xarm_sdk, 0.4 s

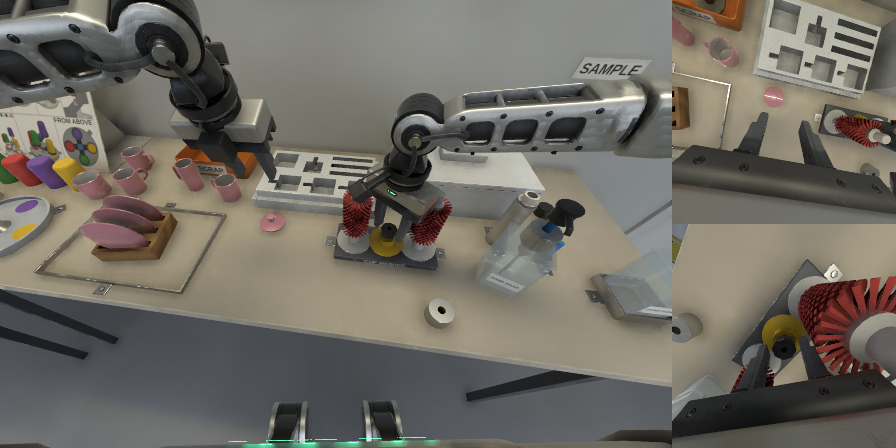R 413 -111 68, 0 0 -100, 73 68 0, 42. L 443 127 186, 30 -8 -95, -16 -99 3, 44. Base. Head -1 50. Camera 117 -1 433, 64 -1 -76, -2 -100 0
right.set_servo_cartesian([413.4, -111.1, 68.2, 179.8, -0.1, 133.2])
right.set_gripper_position(322)
left.set_servo_cartesian([443.4, 126.8, 186.4, 178.0, -18.0, -8.4])
left.set_gripper_position(338)
base.move(0.0, 0.0, 0.0)
head.move(-1.0, 49.9)

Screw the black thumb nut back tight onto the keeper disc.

right.set_servo_cartesian([413.5, -111.2, 68.4, 179.7, -0.1, 116.8])
right.set_gripper_position(175)
left.set_servo_cartesian([443.4, 126.7, 186.1, 178.0, -18.0, -8.4])
base.move(-0.1, -0.1, 0.0)
